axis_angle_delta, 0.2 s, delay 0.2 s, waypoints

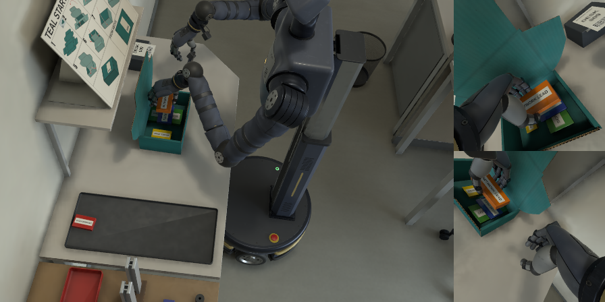R 426 -238 162, -16 -6 -99, 93 34 -17, 30, tips 15 24 124, 21 69 125, 4 69 125, -13 70 122, -27 71 109. L 475 -28 128, 0 0 -100, -100 0 0, 50, tips 15 -13 124, 21 -77 125, 4 -77 125, -13 -77 121, -28 -90 109. Base. Camera 261 1092 1531, -3 -55 -83, -99 -10 10

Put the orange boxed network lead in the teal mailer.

right position: 0.0 -0.1 0.0; thumb: 0.0 0.0 0.0; index: 0.0 0.0 0.0; middle: 0.0 0.0 0.0; little: 0.0 0.0 0.0
left position: 0.0 0.0 -4.0; rotation: 0.10 -0.19 0.98 0.7; gripper: 3.5; thumb: 0.1 -1.8 -0.2; index: 0.1 0.9 -0.1; middle: 0.0 0.4 -0.1; ring: 0.0 0.3 0.0; little: 0.0 0.0 0.0
base: 0.0 0.0 0.0
